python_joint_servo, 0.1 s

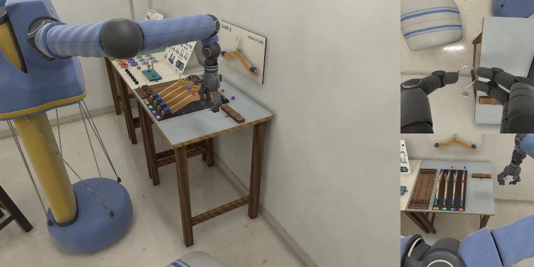R joints 119 68 -123 105 -84 10 34, 663 -562 1002, -4 0 -100, -1 100 0, 32, tips 0 -29 159, 15 27 160, -15 25 160. Torso joints 711. Base. Camera 152 -1672 1651, 32 78 -54, 91 -40 -4
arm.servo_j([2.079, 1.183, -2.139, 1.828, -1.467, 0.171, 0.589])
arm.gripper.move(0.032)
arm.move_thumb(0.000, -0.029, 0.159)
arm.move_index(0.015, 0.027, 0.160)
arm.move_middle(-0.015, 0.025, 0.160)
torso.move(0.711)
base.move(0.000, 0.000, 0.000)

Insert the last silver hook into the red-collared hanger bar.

arm.servo_j([2.123, 1.118, -2.171, 1.837, -1.465, 0.242, 0.863])
arm.gripper.move(0.018)
arm.move_thumb(0.000, -0.024, 0.157)
arm.move_index(0.015, 0.021, 0.157)
arm.move_middle(-0.015, 0.022, 0.159)
torso.move(0.712)
